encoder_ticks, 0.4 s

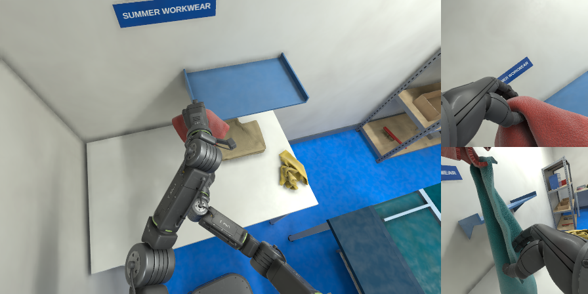R joints 33 -1 -38 72 -51 -72 143, 680 -91 323, 90 11 -42, 18 -98 12, 32, tips 13 17 104, 17 63 105, 4 61 105, -10 63 102, -23 59 92. L joints 83 -10 -46 59 9 -65 47, 713 -111 641, 57 -19 -80, -81 7 -59, 17, tips 13 -24 105, 20 -53 106, 6 -54 105, -8 -34 54, -18 -33 49. Torso joints 941. Base. Camera 316 15 1214, 41 -22 -88, -37 -93 6
2425,2035,1614,2868,1464,1234,3677,32,13,17,104,17,63,105,4,61,105,-10,63,102,-23,59,92,2987,1939,1524,2723,2147,1313,2586,17,13,-24,105,20,-53,106,6,-54,105,-8,-34,54,-18,-33,49,941,0,0,2048

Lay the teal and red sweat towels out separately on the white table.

2427,2036,1616,2868,1465,1236,3675,18,13,23,104,17,53,105,4,52,105,-10,55,102,-23,51,92,2987,1939,1524,2724,2147,1313,2586,2,13,-28,104,20,-52,105,5,-53,105,-8,-34,54,-18,-33,48,941,0,0,2048
